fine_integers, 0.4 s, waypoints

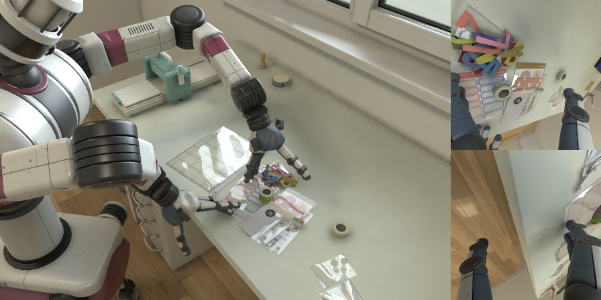R 570 -11 -14, 55 6 -83, 65 59 48, 126, tips 0 -76 145, 23 74 147, 0 74 147, -23 103 129. L 745 132 65, 42 -33 -85, 79 -33 52, 126, tips 0 76 145, 23 -102 129, 0 -101 130, -23 -101 130. Camera 760 -662 835, -15 74 -65, 98 17 -3
57003,-1129,-1406,11673,23401,4318,12610,0,-7583,14483,2303,7379,14652,0,7434,14693,-2303,10269,12895,74549,13231,6517,21940,14040,2477,12610,0,7582,14485,2303,-10188,12882,0,-10121,13028,-2303,-10110,13037

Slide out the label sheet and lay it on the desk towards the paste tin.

56921,-1318,-1972,11655,23557,3902,12610,0,-7529,14510,2303,5070,15228,0,7425,14700,-2303,10227,12872,74539,12879,5620,21946,14048,2457,12610,0,7575,14485,2303,-10124,13056,0,-10113,13036,-2303,-10112,13037
